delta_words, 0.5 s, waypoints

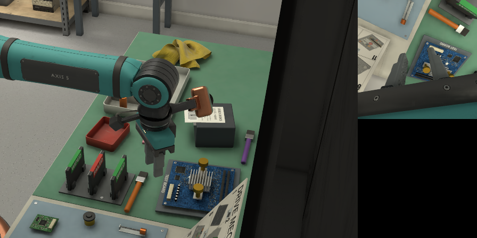R -27 878 984, -1 100 -1, -43 0 90, 37. Camera 1056, 2 60 80, 100 -3 0

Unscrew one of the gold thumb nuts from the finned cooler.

R right 109 down 51 away 52 ccw 9 tipright 1
